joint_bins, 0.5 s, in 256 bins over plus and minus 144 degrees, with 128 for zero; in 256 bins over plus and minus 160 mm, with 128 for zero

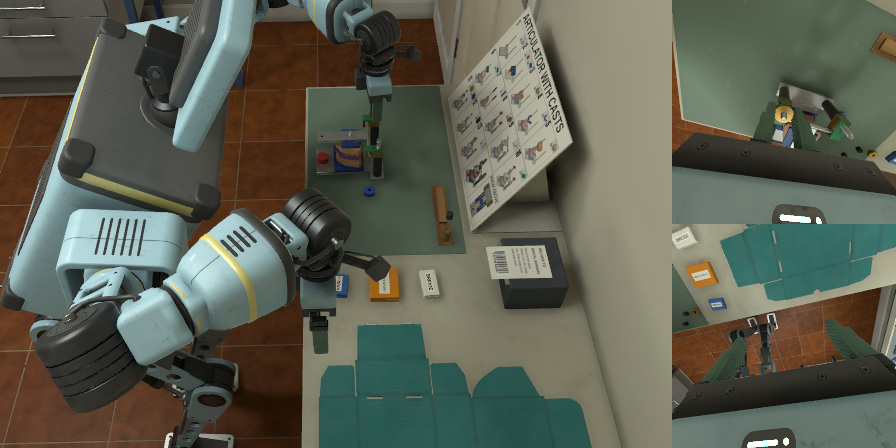R joints 25 127 28 119 131 -87 40, 375 -327 278, 0 0 -100, 0 -100 0, 110. L joints 131 56 -94 108 -85 92 -123, 498 291 113, 2 1 -100, 10 -100 -1, 23. Torso joints 344. Base. Camera 397 -911 1206, 0 63 -78, 100 -2 -1

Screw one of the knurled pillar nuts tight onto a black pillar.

128 128 128 128 128 128 128 255 128 128 128 128 128 128 98 1 127 128 128 128
